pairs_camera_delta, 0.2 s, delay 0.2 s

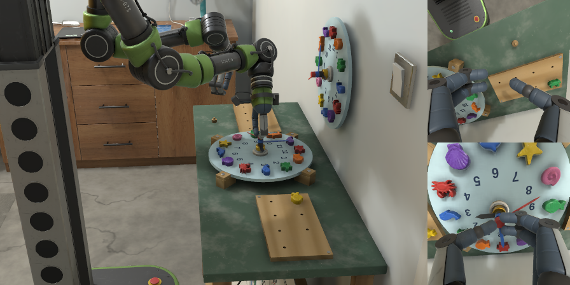R 134 -14 1472, 1 90 44, -5 -44 90, 4, tips 0 -11 128, 12 10 130, -12 10 130. L 30 -163 1672, 1 90 44, 37 -41 83, 33, tips 0 25 129, 12 -25 131, -12 -25 130. Base. Camera 728, -1 -90 -44

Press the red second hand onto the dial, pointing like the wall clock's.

R: position x=-1 y=+9 z=+5 rotation rx=-0.1 ry=-1.1 rz=-0.5 grip=-4 thumb thumb_x=+0 thumb_y=+14 thumb_z=-9 index index_x=+0 index_y=-13 index_z=-8 middle middle_x=+0 middle_y=-11 middle_z=-6 | L: position x=+0 y=+0 z=+0 grip=+1 thumb thumb_x=+0 thumb_y=+0 thumb_z=+0 index index_x=+0 index_y=+0 index_z=+0 middle middle_x=+0 middle_y=+0 middle_z=+0 | base forward=+0 left=+0 turn_left=+0.0
